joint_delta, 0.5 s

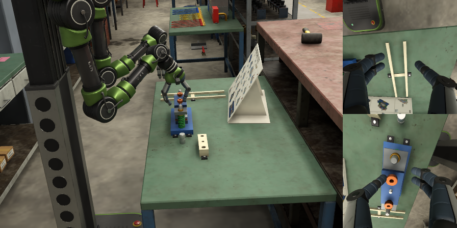R joints -46 3 117 -20 -84 -152, 407 67 144, 0 0 -100, -97 -25 0, 52, tips 0 -37 145, 12 32 147, -12 33 146. L joints 35 -8 128 -27 -89 -142, 340 462 140, 0 0 -100, 18 98 0, 65, tips 0 42 145, 12 -40 146, -12 -40 146. Torso joints 714. Base. Camera 440 -1569 822, -3 91 -41, 100 1 -6

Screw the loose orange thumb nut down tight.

R458467537478482533495t500505500i500500500m500500500 L500501499500500500501t500500500i500500500m500500500 B500500500
